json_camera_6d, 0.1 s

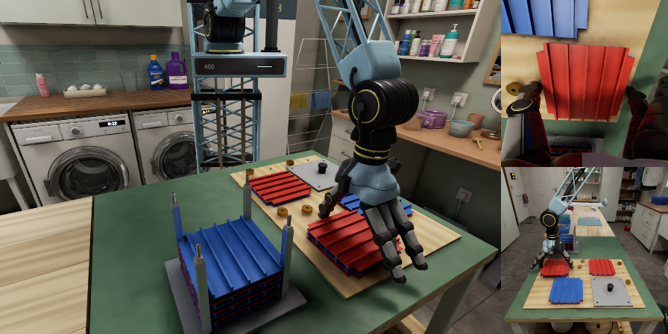R 221 143 566, 0 90 44, 47 39 -79, 152, tips 0 -90 176, 30 124 157, 0 88 179, -30 124 157. Base. Camera 413, 1 -90 -44
{"arm": {"position": [0.221, 0.143, 0.566], "rotation": [0.882, -0.202, 0.426, 0.471, 0.388, -0.792], "gripper": 0.152, "thumb": [0.000, -0.090, 0.176], "index": [0.030, 0.124, 0.157], "middle": [0.000, 0.088, 0.179], "ring": [-0.030, 0.124, 0.157]}, "base": [0.000, 0.000, 0.000]}

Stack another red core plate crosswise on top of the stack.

{"arm": {"position": [0.221, 0.143, 0.566], "rotation": [0.882, -0.202, 0.426, 0.471, 0.388, -0.792], "gripper": 0.148, "thumb": [0.000, -0.086, 0.175], "index": [0.030, 0.124, 0.157], "middle": [0.000, 0.084, 0.178], "ring": [-0.030, 0.124, 0.158]}, "base": [0.000, 0.000, 0.000]}
